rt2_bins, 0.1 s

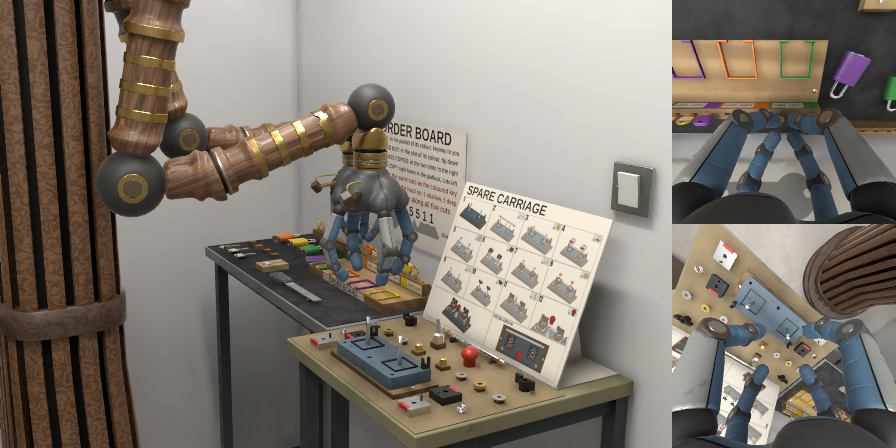R 374 -304 184, 0 0 -100, 10 100 0, 78, tips 0 -49 179, 49 0 179, 0 48 179, -48 0 179. L 659 224 97, 10 0 -100, -70 71 -7, 20, tips 0 20 179, 20 0 179, 0 -20 178, -20 0 179. Base. Camera -354 -1538 598, 46 86 -23, 88 -47 0

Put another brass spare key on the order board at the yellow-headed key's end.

0 128 128 128 128 128 128 153 128 128 128 128 128 128 128 128 128 128 128 128 131 143 130 127 127 128 224 128 128 128 128 128 128 128 128 128 128 128 128 128 128 128
